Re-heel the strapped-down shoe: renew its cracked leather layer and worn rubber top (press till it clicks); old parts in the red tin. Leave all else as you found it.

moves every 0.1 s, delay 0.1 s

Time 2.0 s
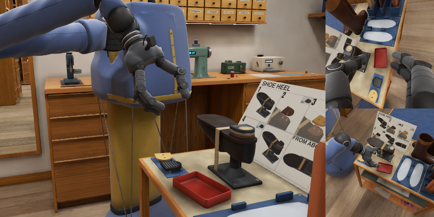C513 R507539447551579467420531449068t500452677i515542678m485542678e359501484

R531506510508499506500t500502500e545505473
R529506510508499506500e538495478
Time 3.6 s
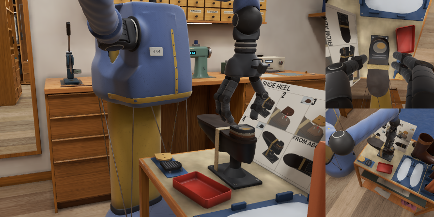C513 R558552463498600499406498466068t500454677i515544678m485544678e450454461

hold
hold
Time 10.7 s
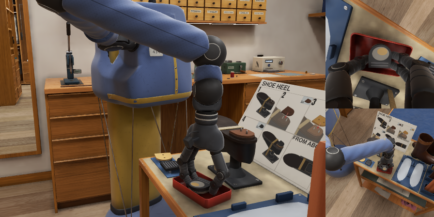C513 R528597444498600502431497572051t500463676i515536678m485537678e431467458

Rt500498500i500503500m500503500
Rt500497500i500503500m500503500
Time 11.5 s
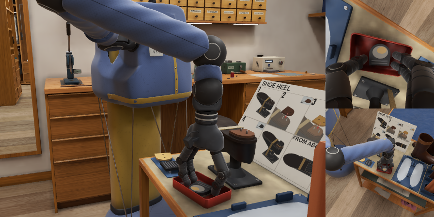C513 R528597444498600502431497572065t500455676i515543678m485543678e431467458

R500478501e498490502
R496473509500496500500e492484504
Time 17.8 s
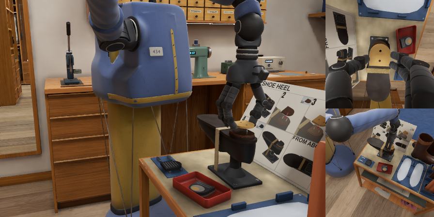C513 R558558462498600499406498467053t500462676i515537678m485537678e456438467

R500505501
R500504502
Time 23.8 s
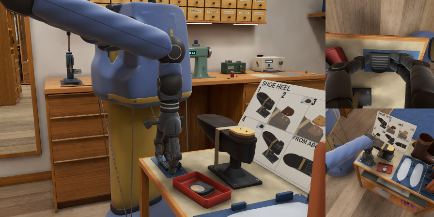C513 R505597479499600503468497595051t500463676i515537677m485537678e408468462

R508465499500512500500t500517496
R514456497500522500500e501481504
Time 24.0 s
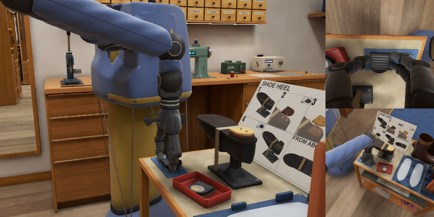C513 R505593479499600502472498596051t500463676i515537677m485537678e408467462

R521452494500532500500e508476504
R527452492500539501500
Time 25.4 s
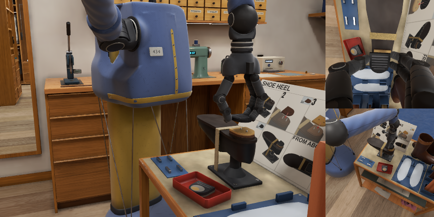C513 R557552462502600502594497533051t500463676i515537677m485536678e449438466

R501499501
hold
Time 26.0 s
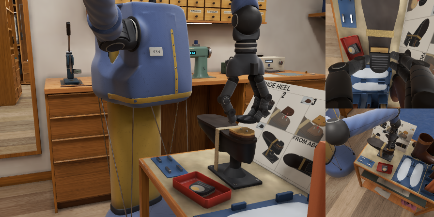C513 R558554462503600501594497533051t500463676i515537677m485536678e450439466

R499508503
R500506502
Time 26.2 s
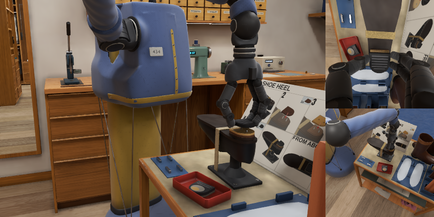C513 R558557462503600501594497533051t500463676i515537677m485536678e450441465

R500505502
R500503502
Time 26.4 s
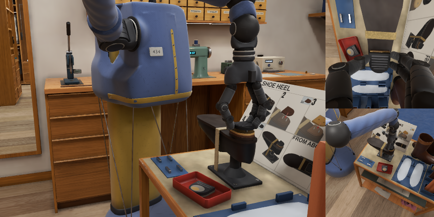C513 R558558462503600501594497533052t500463676i515537677m485537678e450442465

R500502502
hold
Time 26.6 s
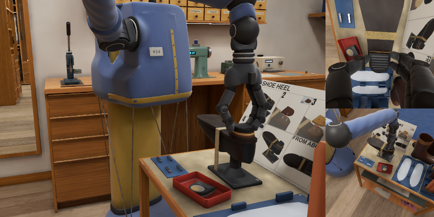C513 R558560462503600501594497533052t500462676i515537677m485537678e451443465

hold
hold
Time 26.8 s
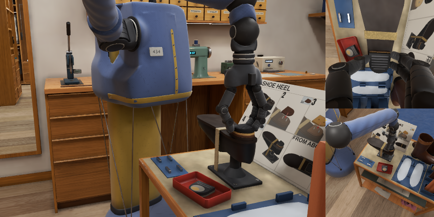C513 R558560462503600500594497533052t500462676i515537677m485537678e451443464

R500502501t500522494i500483497m500482496
R500505501t500532489i500475494m500474493
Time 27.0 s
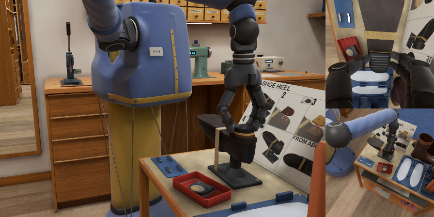C513 R558560462503600500594497533052t500462676i515537677m485537678e451443464

R500507502t500534487i500473493m500473492
R500510502m500472492
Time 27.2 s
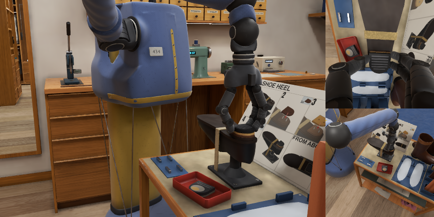C513 R558560462503600500594497533051t500463676i515537677m485537678e451443464

R500510501500500500500t500534488
R500508502
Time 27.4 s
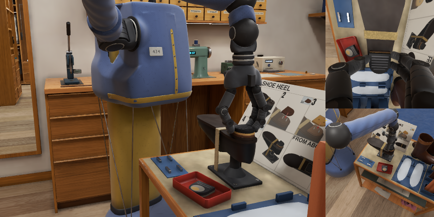C513 R558561462504600500594497533051t500463675i515537677m485537677e451444464

R499502502e501499501
R500496502
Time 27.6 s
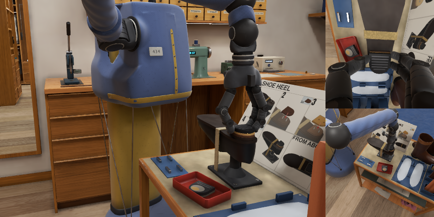C513 R558561462504600500594496533051t500463675i515537677m485537677e450444464

R500495502
hold
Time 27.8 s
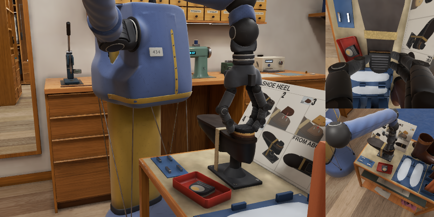C513 R558560462503600501594497533051t500463676i515537678m485537678e451443465

hold
R500497502t500526492i500479495m500479495
R500498502t500509498i500493499m500493499
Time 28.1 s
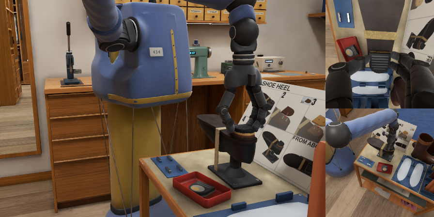C513 R558560462503600500594497533052t500463676i515537678m485537678e450443465

Rt500499500i500501500m500501500
R500496502t500498500i500502500m500502500
R500486502t500497500i500503500m500503500
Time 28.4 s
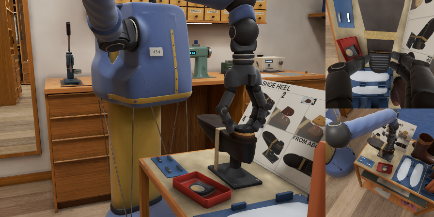C513 R558560462503600500594497533055t500461676i515539678m485539678e450443465

R500473502499500500500t500497500i500504500m500504500
R499468503494500496500t500493500i500505500m500506500
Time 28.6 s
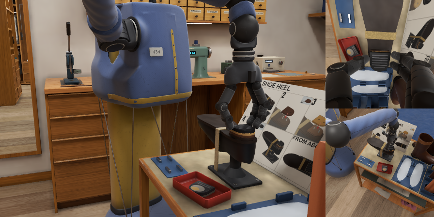C513 R558556463503600500594497533057t500460676i515540678m485540678e450441465

R497470504489500492500e473487505
R495472505484500488500i500503500m500503500e464489505
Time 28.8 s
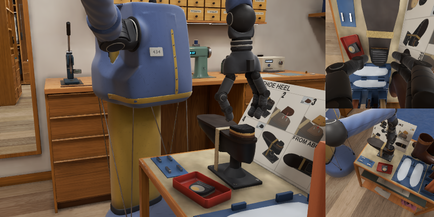C513 R557550463508600494594495533064t500456676i515543678m485543678e447438466

R496474507481500485500e460493504
R495476508480500483500t500499501e461497504
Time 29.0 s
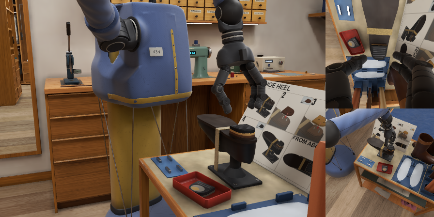C513 R556544463518597481593490534068t500454676i515544678m485545678e439435468

R495477509479500483500e465498504
R493477511479501483500e471500504
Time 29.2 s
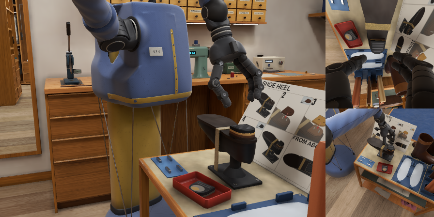C513 R556539464530590467592483536069t500453676i515545678m485545678e431433469

R493477512480501484500e476501502
R493479510484500487500e482501502
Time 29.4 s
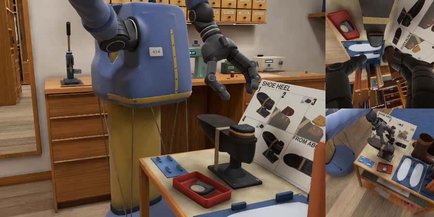C513 R554533466540579454589477539069t500453677i515545678m485545678e425433470

R494483509489500491500
R497491506494500496500
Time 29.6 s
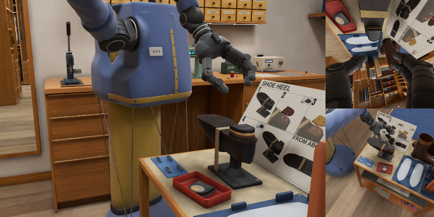C513 R553529468547570446587474541069t500453677i515545678m485545678e422432471

R500497503
hold
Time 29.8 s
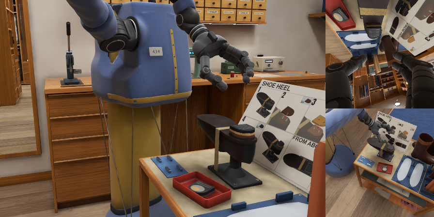C513 R552527469548567443587473542069t500453677i515545678m485545678e421431471

R500499501500500500500
R500498502
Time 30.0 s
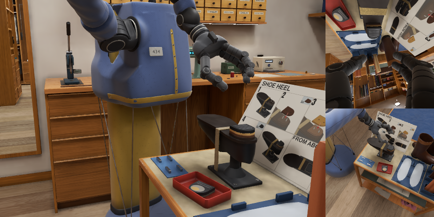C513 R552528469548567443587473542069t500453677i515545678m485545678e422431471

R500498502
hold
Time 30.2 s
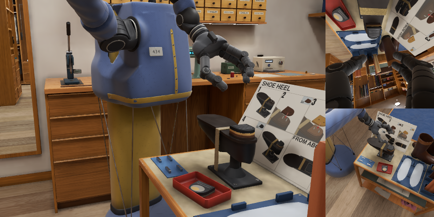C513 R552527469548567443587473542069t500453677i515545678m485545678e421431471

hold
hold
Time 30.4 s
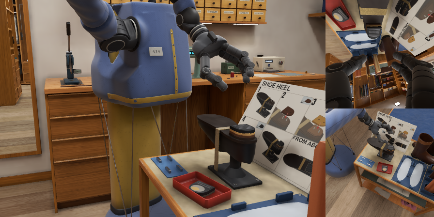C513 R552528469548567443587473542069t500453677i515545678m485545678e421431471

hold
hold
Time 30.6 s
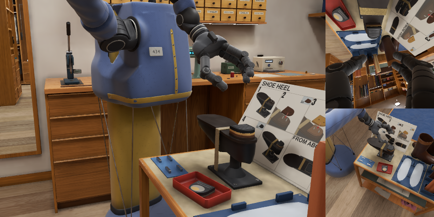C513 R552528469548567443587473542069t500453677i515545678m485545678e421431471

hold
hold
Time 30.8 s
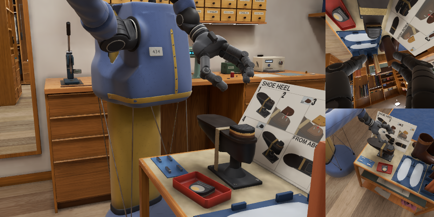C513 R552528469548567443587473542069t500453677i515545678m485545678e421431471

done
